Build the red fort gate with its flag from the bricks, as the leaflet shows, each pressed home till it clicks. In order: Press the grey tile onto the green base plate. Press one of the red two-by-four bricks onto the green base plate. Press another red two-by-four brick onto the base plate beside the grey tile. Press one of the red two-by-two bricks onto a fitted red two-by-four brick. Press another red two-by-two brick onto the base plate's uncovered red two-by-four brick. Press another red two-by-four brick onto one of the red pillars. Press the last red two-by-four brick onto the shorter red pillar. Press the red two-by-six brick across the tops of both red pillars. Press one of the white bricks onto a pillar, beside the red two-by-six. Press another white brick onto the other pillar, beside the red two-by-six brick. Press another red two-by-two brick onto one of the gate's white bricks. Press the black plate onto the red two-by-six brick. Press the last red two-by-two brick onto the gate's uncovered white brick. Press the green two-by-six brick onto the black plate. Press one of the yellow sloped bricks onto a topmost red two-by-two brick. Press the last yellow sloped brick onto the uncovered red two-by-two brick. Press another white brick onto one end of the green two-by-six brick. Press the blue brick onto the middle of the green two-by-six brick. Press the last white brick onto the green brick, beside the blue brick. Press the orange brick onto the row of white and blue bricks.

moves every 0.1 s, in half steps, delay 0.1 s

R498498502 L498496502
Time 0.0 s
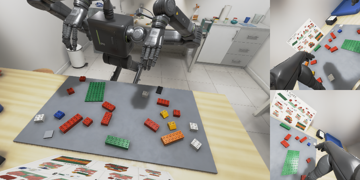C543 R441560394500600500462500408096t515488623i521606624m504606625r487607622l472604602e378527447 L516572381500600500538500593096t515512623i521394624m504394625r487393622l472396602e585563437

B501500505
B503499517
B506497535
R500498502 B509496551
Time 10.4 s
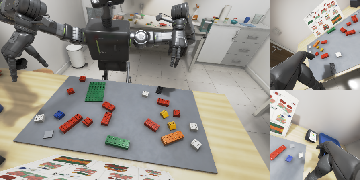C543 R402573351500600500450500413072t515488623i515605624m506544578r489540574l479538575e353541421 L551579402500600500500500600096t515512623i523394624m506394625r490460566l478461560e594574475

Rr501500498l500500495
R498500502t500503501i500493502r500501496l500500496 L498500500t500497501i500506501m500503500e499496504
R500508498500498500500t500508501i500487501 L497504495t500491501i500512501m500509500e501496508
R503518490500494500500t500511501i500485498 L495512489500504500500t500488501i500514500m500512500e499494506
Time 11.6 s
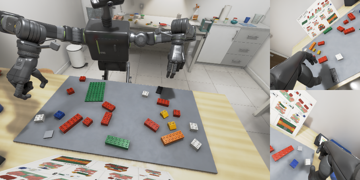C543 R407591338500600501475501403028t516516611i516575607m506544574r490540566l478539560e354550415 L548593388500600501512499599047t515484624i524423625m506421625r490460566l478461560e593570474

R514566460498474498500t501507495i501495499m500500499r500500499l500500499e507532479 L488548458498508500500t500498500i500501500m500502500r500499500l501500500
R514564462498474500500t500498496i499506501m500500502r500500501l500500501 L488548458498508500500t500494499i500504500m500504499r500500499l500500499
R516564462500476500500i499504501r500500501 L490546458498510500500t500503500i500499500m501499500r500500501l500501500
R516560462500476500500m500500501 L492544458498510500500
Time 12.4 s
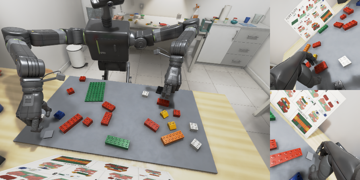C543 R414617321499600501510501400026t516518607i516575608m506544574r490540566l479539559e358565406 L544612370500600501525499597044t515482624i523424625m506423626r490460566l479461560e589556463

R507530477498486500500 L493520477
R504522486500490500500 L496514485498502500500
R503510496 L499506494498502500500
hold
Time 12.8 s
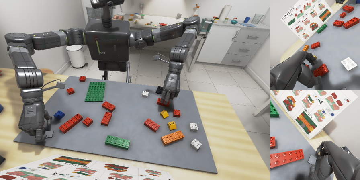C543 R415623317500600501519501402026t516518607i516575608m506544574r490540566l479539559e361570403 L543616366501600500528500596044t515482624i523424625m506423626r490460566l479461560e587553457

hold
R498498502
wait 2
L497496504
L495494505
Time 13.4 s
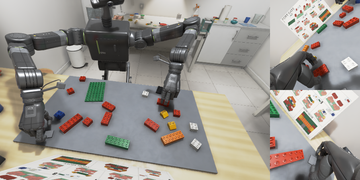C543 R416623317500600500519500402026t516518607i516575608m506544574r490540566l479539559e361571403 L543617365500600500529500596044t515482624i523424625m506423626r490460566l479461560e587554457

hold
hold
hold
R496508499e502500500
R494520497e502506498
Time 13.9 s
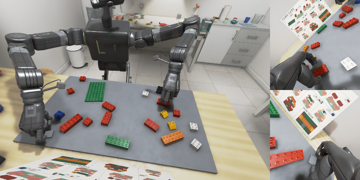C543 R416623317500600500519500402026t516518607i516575608m506544574r490540566l479539559e361571403 L543616366500600500529500596044t515482624i523424625m506423626r490460566l479461560e587554457

R494530497e502510498
R496536499
R498524500
R500516502
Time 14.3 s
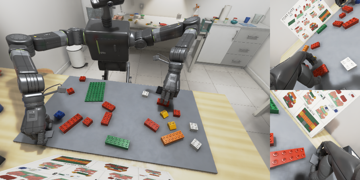C543 R415629316500600501519501402026t516518607i516575608m506544574r490540566l479539559e362572402 L543616366500600500529500596044t515482624i523424625m506423626r490460566l479461560e587553457

hold
Ri500501501
hold
hold
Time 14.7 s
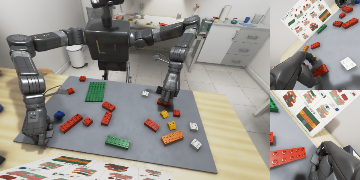C543 R415630316500600500519500402026t516518606i516575607m506544574r490540566l479539559e362573402 L543616366500600500529500596044t515482624i523424625m506423626r490460566l479461560e587553457

R497504504t501503500i500498501
R497500504t501505500i500496501
hold
Ri500495501
Ri500495500
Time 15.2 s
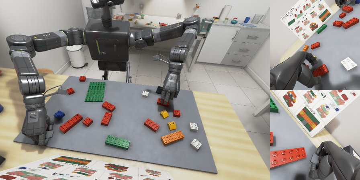C543 R415630316500600500519500402020t517523606i517571607m506544574r490540566l479539559e362573402 L543616366500600500529500596044t515482624i523424625m506423626r490460566l479461560e587553457

Ri501495500
Rt500503500i500495500
Rt500499500i500500501
Rt500502499i500499499m500500499r500500499l500500499
Rt500504498i500496498m500500497r500500497l500500497
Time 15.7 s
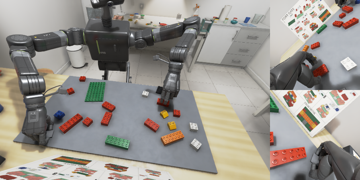C543 R415630316500600500519500402017t517523607i517567608m506544574r490540566l479539559e362573402 L543616366500600500529500596044t515482624i523424625m506423626r490460566l479461560e587553457

Rt501506498i501495498m500500497l501500497
Rm500500497r500500497
Rt500504499m500500497r500500497l501501498
Rm500500497l501501498
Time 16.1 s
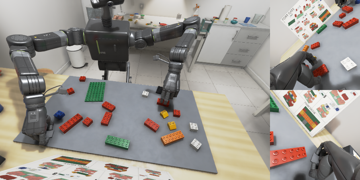C543 R415630316500600500519500402015t517525606i517567607m506544570r490540562l479539556e362573402 L543616366500600500529500596044t515482624i523424625m506423626r490460566l479461560e587553457

Rm500500497r500500497l500500498
R500496500m500500497l500500498 L500502500
R500488502m500500497r500501497l500500498 L502512498
R500480502 L502522498
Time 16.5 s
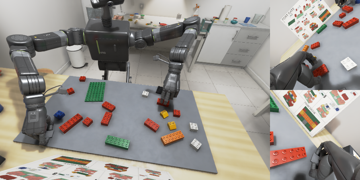C543 R415630316500600501519501402015t517525607i517567607m506544566r490540559l479540553e362573402 L543617366500600500529500596044t515482624i523424625m506423626r490460566l479461560e587553457

R498476502t500505498i501493498m500501497r500501498l500501498 L500526502
R498474502 L497524504t500495501i500505501m500505500
R498470502 L498516502i500509501
R501466508498496500500t500506498r500501499l500501499 L498508502t500495500i500505500m500506500
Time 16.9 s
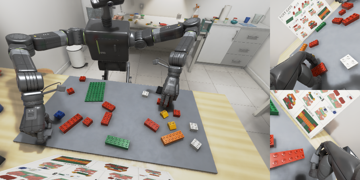C543 R415625316500600500519500402016t517525607i517567608m506545563r490541557l478541551e362571402 L543622365500600500529500596039t515480625i523427626m506426626r490460566l479461560e587555456

R507460519498488500500 L500502502500500500500t500494500i500505500m500506500
R519460539500478500500 Lt500496499i500503499m500502499
R534462559500466500500r499501499 Lt501484496i499510498m500506497r500500498l500500498
R544470577500454500500e473488518 Lt502473490i498515495m500511495r500500497l501500497
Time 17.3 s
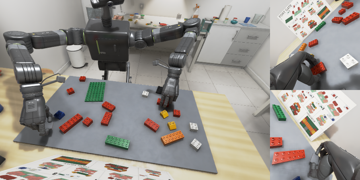C543 R418618321500600500529500404016t517525607i517567608m506545563r490542556l478542551e360569404 L543623365500600500529500596029t515476624i524432626m506431625r490460566l479461560e587555456

R550474590500446500500e473492518 Lt503473491i498515496m500512496r500500497
R551480594502444500500e475500517 L498486502t503475492i498516495r500500497l501499497
R553486596502442500500e482504512 L498466502t503477493i499515496m499511497r500500497
R555492599502442498500 L498452502t503479494i499513497m499509497r500500497l500500498
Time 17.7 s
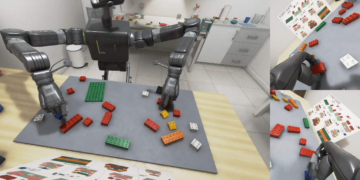C543 R428613338499600500562500421016t517525607i517567608m506545563r490543556l478542550e354567408 L543622365500600500529500596026t515474624i523433625m507432625r490460562l479460556e587555456

R555496597500442498500 L498448502t502483495i499511497m499507498r500500497l500500498
R555502597500442498500 L498456502t502486496i498509497m500505498l500500498
R555506597502442500500 Lt502489498i499508498m500504499r500499497l500499498
R555510597502442500500e512512490 Lt502490498i499507498m500503499l500499498
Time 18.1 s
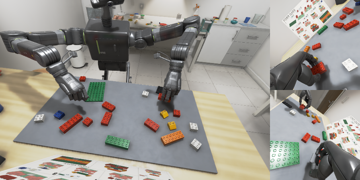C543 R440613357500600499588500452016t517525607i517567608m506545563r490543556l478542550e352569409 L543613365500600500529500596027t515474624i524433625m506432625r490460559l479460553e587553457

R555514599502442500500 Lt502488497i499508498m500504499
R551518592500446498500 Lr499499498l500499499
R546524587502448498500 Ll500499499
R538526570502458500500 L498496502t501487497r500499499
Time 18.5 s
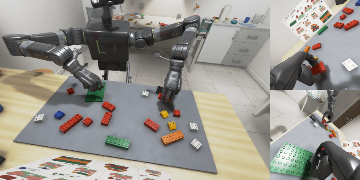C543 R451616376500600500599500489016t517525607i517567608m506545563r490543556l478542550e355572406 L544613365500600500529500596027t515475624i524433625m506432625r490458557l478459551e586552457

R527530550500470500500 Lt502486497i499509498m500505498r500498499
R516530531500482500500e511514492
R504528513e503512496
R499520504e500508498 Lm499504499
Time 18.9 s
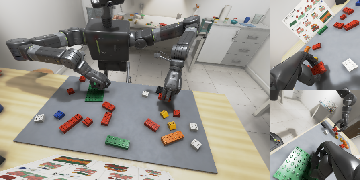C543 R457623385500600500600500508016t517525607i517567608m506545563r490543556l478542550e359577403 L544613365500600500529500596027t515475624i524433626m507432625r490457556l478458551e586552457

hold
Lt501488497i499508498
hold
Lm500503499
R498500502 Lt502489498
